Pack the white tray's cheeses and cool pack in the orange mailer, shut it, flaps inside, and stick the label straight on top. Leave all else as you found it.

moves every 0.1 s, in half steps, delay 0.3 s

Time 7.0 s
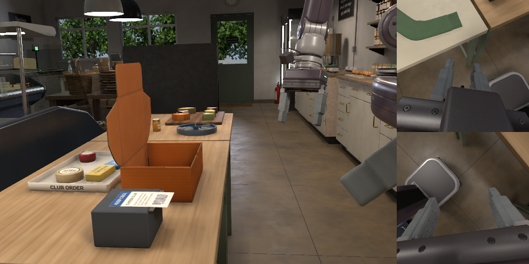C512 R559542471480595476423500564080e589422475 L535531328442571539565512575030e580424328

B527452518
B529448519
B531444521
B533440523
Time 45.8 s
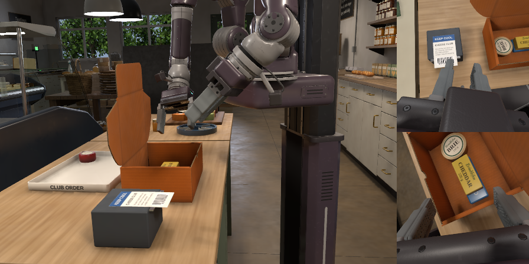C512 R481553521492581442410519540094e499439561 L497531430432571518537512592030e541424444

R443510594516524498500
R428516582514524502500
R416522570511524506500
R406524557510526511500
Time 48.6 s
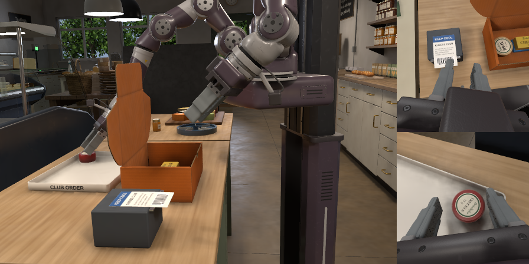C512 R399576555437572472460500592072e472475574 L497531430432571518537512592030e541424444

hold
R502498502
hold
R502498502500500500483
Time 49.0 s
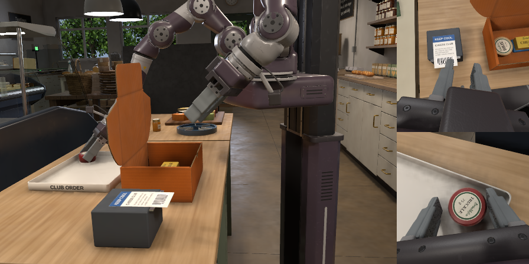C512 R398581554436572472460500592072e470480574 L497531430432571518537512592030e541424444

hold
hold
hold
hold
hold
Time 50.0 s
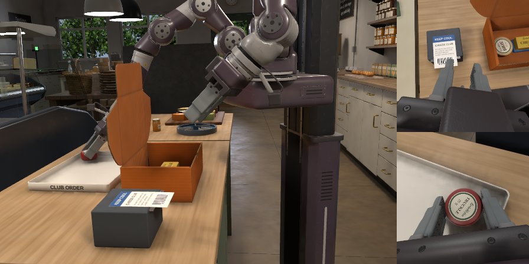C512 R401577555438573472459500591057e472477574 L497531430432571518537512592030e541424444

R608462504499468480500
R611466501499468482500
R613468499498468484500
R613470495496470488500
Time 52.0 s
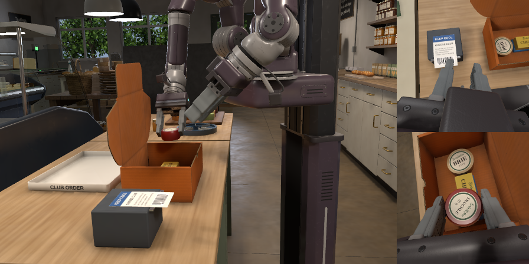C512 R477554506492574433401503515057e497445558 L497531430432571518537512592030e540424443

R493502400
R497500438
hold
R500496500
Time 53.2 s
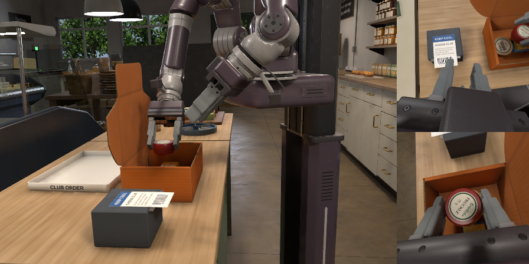C512 R475556477491572431401500512057e499452541 L497531430432571518537512592030e540424443

hold
R494532485
R488564472
R491572479
R495564493
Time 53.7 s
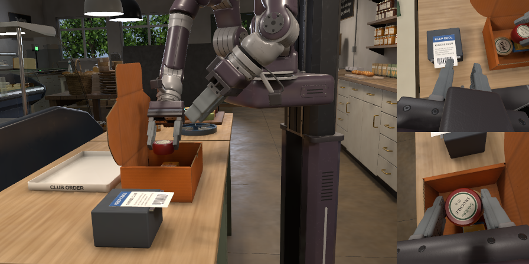C512 R475556476491572431401499512057e499452541 L497531430432571518537512592030e540424443

R500550500
R503534504
R503516504
hold
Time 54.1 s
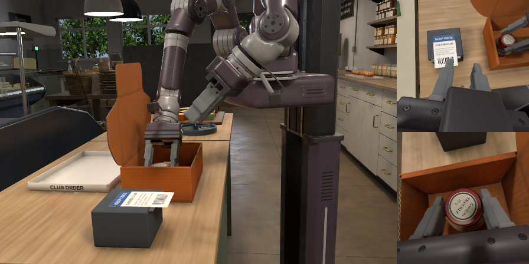C512 R473571472492572431401500512057e495465535 L497531430432571518537512592030e540424443

hold
hold
R500498502
R500498502500500500521
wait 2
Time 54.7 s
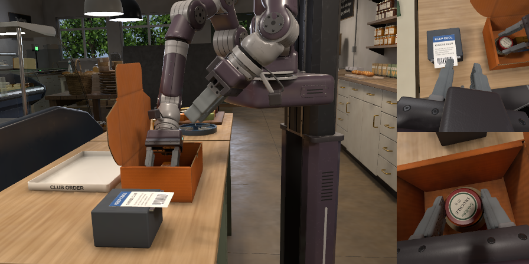C512 R473575472491572431401500512057e495470534 L497531430432571518537512592030e540424443

hold
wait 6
R503472508
R504446514
R502436516
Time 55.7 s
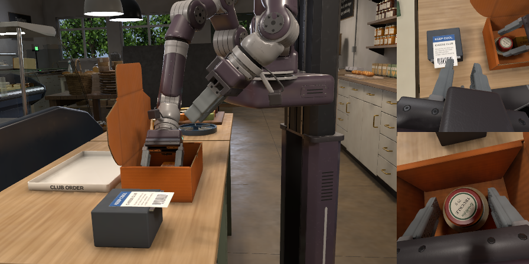C512 R473575472491572431401500512078e495470534 L497531430432571518537512592030e540424443

R502436516
R502436516
R502440514
R502462510
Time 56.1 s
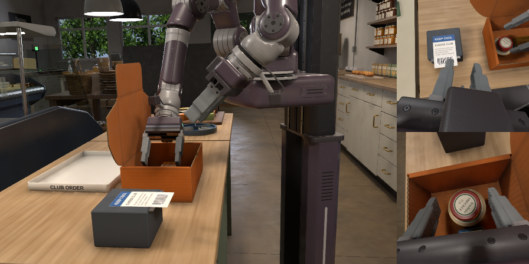C512 R473564475491572431401499512078e496461537 L497531430432571518537512592030e540424443

hold
hold
hold
B498502498
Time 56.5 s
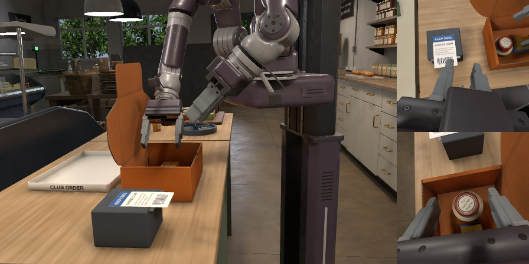C512 R474555477491572431401499512078e499451541 L497531430432571518537512592030e540424443

R502498502 B494509494
B487518487
B480527481
B473536475
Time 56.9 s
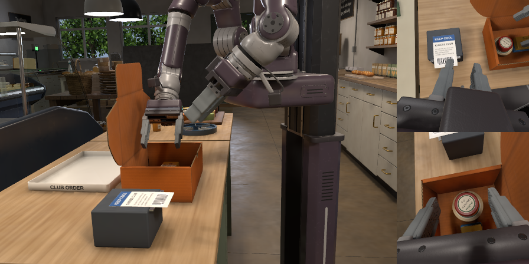C512 R474555477491572431401500513078e499451541 L497531430432571518538512592030e541424443

B469543470
B465548466
B463551464
B462553463
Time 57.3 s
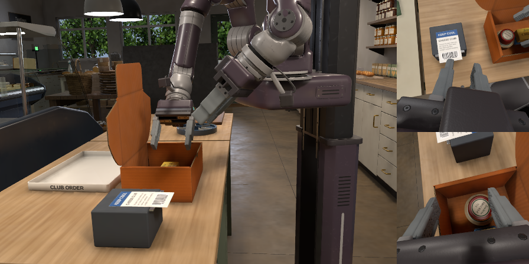C512 R482555471487572432402500519078e509451534 L502530423433571523543512589030e546424435

B462554463
B464551464
B466548466
B470541471
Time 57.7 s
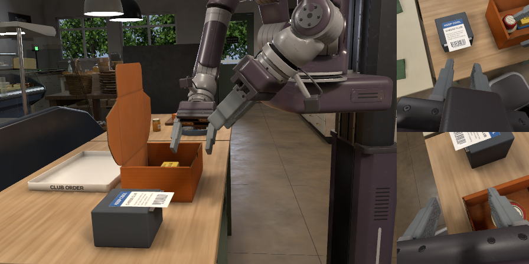C512 R495555459479572434404500529078e528451520 L509531409436571530553512584030e554424417

B475533476
B481525482
B488516489
B494508495
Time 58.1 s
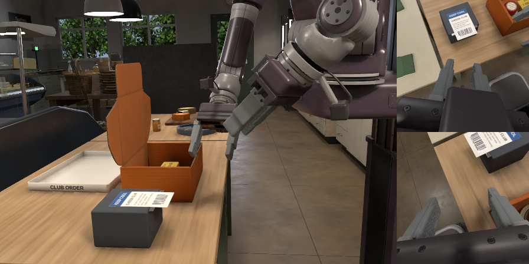C512 R505555448473572436408499538078e545451505 L515531396439571536561512579030e559424400

hold
hold
hold
hold
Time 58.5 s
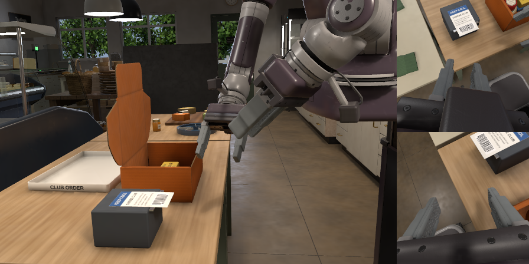C512 R508555444471572437409499541078e551451499 L516531392440571538563512577030e561424393

hold
R492488529500500500460 L497498507
R483478559502498500460 L488496516
R479478574518486501460 L478496528
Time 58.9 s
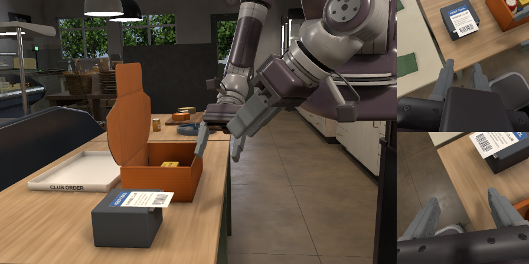C512 R508555445471572437409500541078e550451498 L516531393441571538563512577030e561424393

R481480574535474505485 L469496535
R483484571548468511500 L467496533496500501500
R482486567555464516500 L466494531492500501500
R482484566558464520500 L468496531488502500500
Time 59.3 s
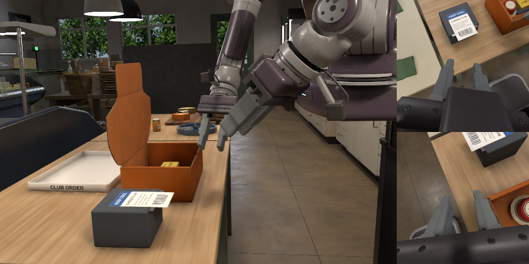C512 R504551456475577442406495535030e548447504 L512530397441571537563512577030e560424395

R479484564556464524500 L469496533482504499500
R479484562553464528500 L469496535480506499500
R479482560552464533500 L467494535482506499500
R480480558550464537500 L469494533483506496500
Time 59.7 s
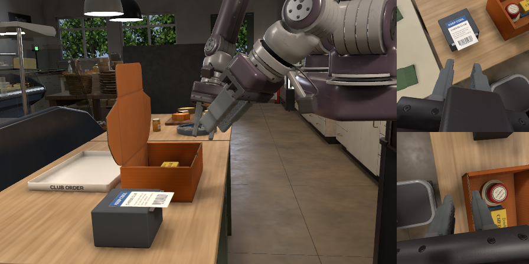C512 R500548470475592470403476504030e546436504 L504530403441574533564517575030e555422401

R480480554546462537500 L468494531483506496500
R478478554544460538500 L469494533485508496500
R478476552541458540500 L469494535487510494500
R477474548537456541500 L469496533489510494500
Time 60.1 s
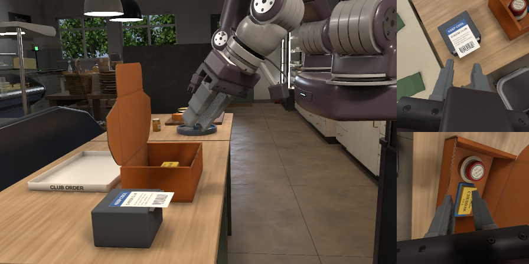C512 R495544482457590495415458467030e546430500 L497530410445580525568525569030e553420411

R478472544534454539500 L469496533489510494500
R480470541534452537500 L467496533491510493500
R481470537530450536500 L467494533493512493500
R483472535527446534500 L467494533495514493500
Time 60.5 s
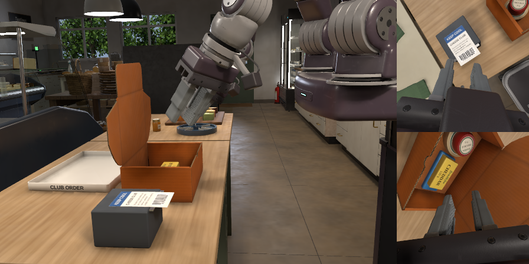C512 R489539493433574501445452432030e548431502 L489529417450584520574529561030e549419418

R485472535525444531500 L467494533497514490500
R489474532524442525500 L467494533498516490500
R490474530523442521500 L467494533499516492500
R492472528523440519500 L469492533501518492500
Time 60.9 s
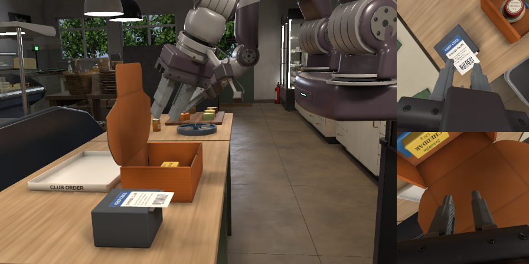C512 R485533501418556486489461408030e545433510 L481529424458588520581527552030e544419422

R494474527522438515500 L469492533502518490500
R496476529526436508500 L467492533502520490500
R497478531527436502500 L467494533504520489500
R497480533530438495500 L469492533507522491500
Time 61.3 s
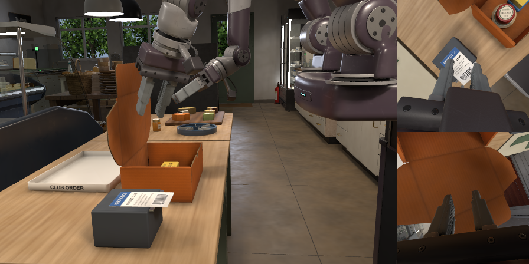C512 R483528507422548460535480408030e543433528 L474528431467591525589521541030e538420424

R497482535533440491500 L469492533507524491500
R498482537537442488500 L469492533509524491500
R496484539538444484500 L471492535511524490500
R492486540543450479500 L471490535511526490500
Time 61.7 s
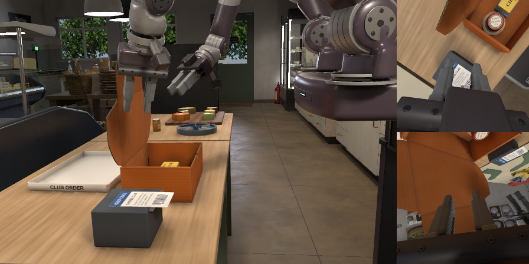C512 R482523515446559440573498432030e545429540 L466527438479592532595512527030e531425426

R486488543545456479500 L473490534511526490500
R461490548534470485500 L473492534511522492500
R433494551521484491500 L471492533510516497500
R410506546 L467490535506508499500
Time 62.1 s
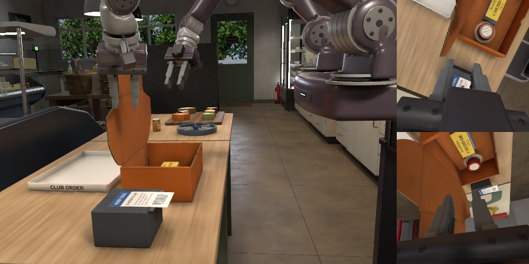C512 R480520524478581446594503466030e543427541 L459525446494591541600503509030e522433427

R406514535 L469490533504502499500
R440510517500500500500 L481494521
R478502503
hold
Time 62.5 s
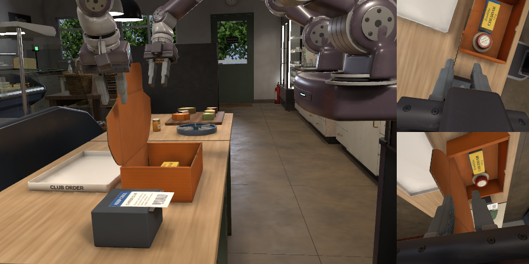C512 R465521535489589455597500476030e533437543 L452524453501589546600499499030e515441429

R503496493
hold
hold
R500500498
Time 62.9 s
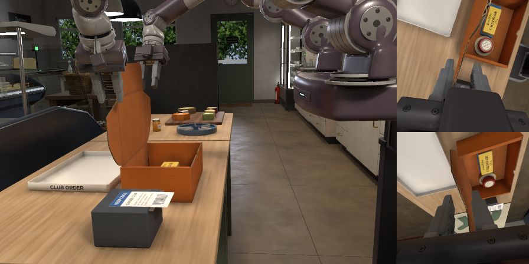C512 R460521536489589456597500477030e528444545 L450523454501589546600499499030e514443430

R499500496 L500498500
R501498496 L502498500
hold
hold
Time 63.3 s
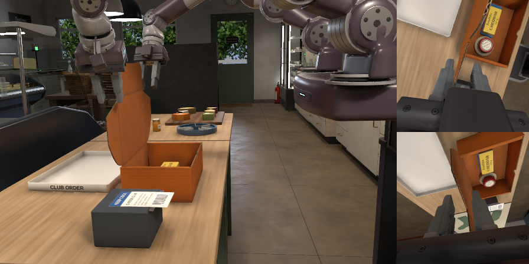C512 R460522536489589455597500476030e528444544 L450524455501589546600499500030e514443430

hold
R503522491500502502500 L505522509
R501546482501504504500 L509548517
R498554476 L508556523
R498548476 L504550526
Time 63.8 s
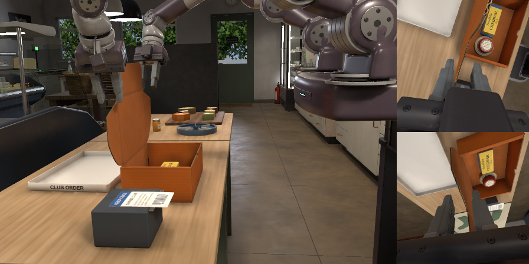C512 R459522536489589455597500476030e528444544 L450524454501589546600499500030e514444430

R500528484 L503532518
R501510494 L503510506498498502500
hold
L504496499500500500500
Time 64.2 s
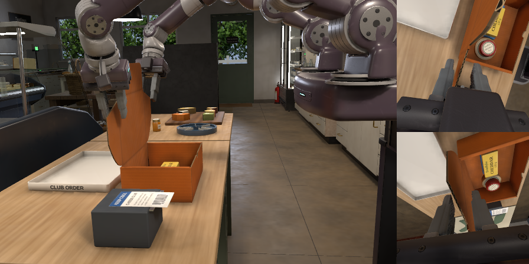C512 R459532531487589456597501475030e525448542 L451535459501589546600499499030e511448432

hold
R502498500
hold
hold
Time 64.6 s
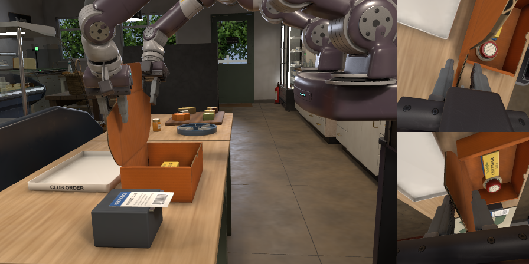C512 R459534530487589456597502475030e525448542 L451536460500589546600500500030e511448433

R504496501 L506496499
R506494501 L506494499
hold
hold
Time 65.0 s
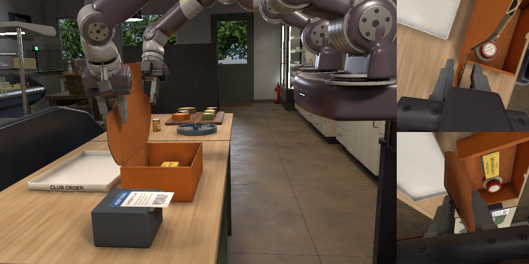C512 R459534530487589456597502475030e525448542 L451536460500589546600499500030e511448433

hold
R502498500500500500470 L502500500500500500470
hold
L504498499
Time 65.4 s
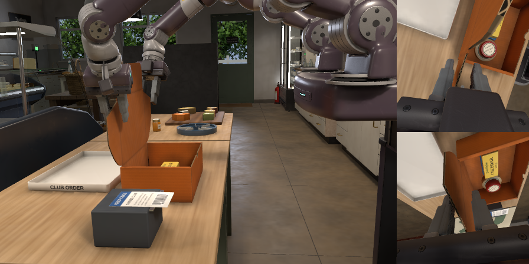C512 R459533530487589456597502475030e525448542 L451536460500589546600499500030e511448433

hold
hold
hold
R514500496501518506500 L514498500501482508500
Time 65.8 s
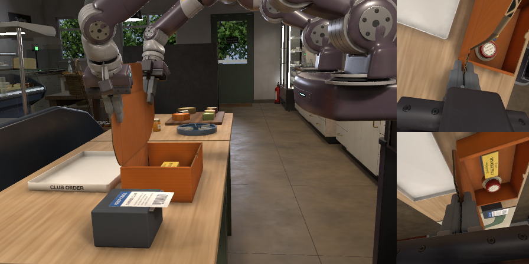C512 R459533530487589456597502475006e525448542 L451536460500589546600500500006e511448433

R523500494500536514500 L524498500504464514500
R533502491500542516500 L534500499504458516500
R531502491498542514500 L531502501506458513500
R527504490498542512500 L527502502506456511500
R525506490498542510500 L527504502506458511500
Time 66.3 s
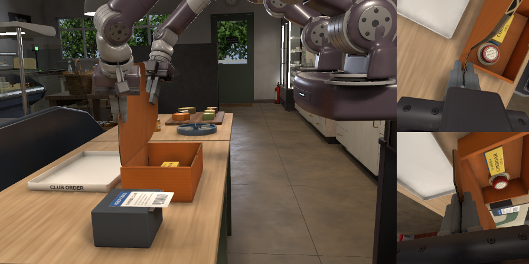C512 R462533530474587458591508459006e529442541 L454536460487588547598506516006e515441432

R525506490495542509500 L527504504505458509500
R525506490495542509500 L527504504507458507500
R523506488495542507500 L525506506507458505500
R521506489495540505500 L521506507507460505500e512494523
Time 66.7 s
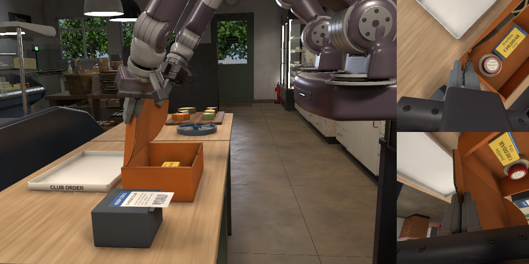C512 R466534528453582467573515433006e537434538 L459537460464582544587514547006e522433433

R516506487492540503500 L519506507509460503500
R512506488492540503500 L515506508508460501500
R508506487492540501500 L511506508508460497500
R508504487490540500500e518512473 L510504511509460495500e504502516
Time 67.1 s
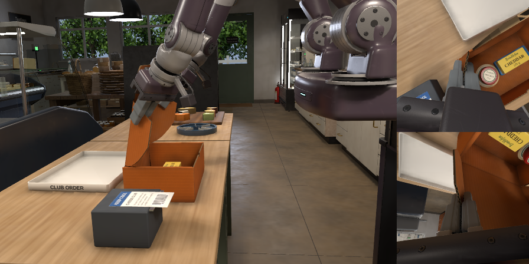C512 R470535527439576480547515413006e543433534 L463537461447577535568514572006e527431437

R506504487490540498500e518512473 L510504511509460495500e509500531
R504504487490538498500e508508485 L508504511510460497500e511502533
R504504485488540500500e502506473 L508504513510460497500e503504520
R504504485488540498500 L506504513510460497500e505502534
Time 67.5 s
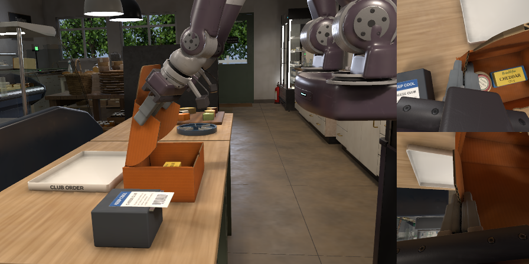C512 R471535525433574494518508402006e550436528 L465538462438575523543508590006e529430442

R502504486490538498500 L506504513510460497500e505504534
R504506487492536501500 L508504511510464498500
R517514491496520513500 L519512505508480511500
R527520492502504524500 L528520500504496524500
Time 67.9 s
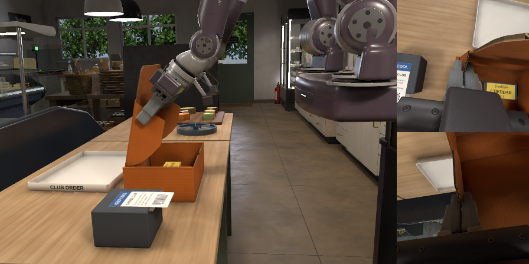C512 R471535522433573508488499401006e550436522 L465538464434575508512500599006e531431449

R533526493505498530500 L534524499503504530500
R531528493505496530500 L532526499503504530500
R529530493505496530500 L528528500503504530500
R527530494505496530500 L526530500503504530500
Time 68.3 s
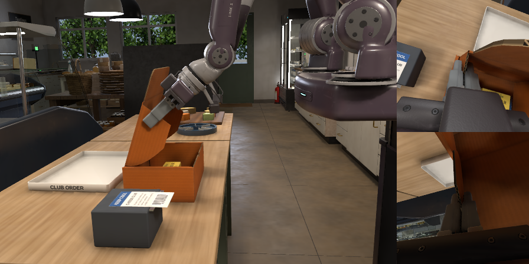C512 R475538521424563516475495403007e550438518 L469540464424565502500496600006e531434455

R525532494507496529500 L524530500503504530500
R523532494507496529500 L524532498501504532500
R523534494507496531500 L522532499501504532500
R521534495507496531500 L520534501501504532500
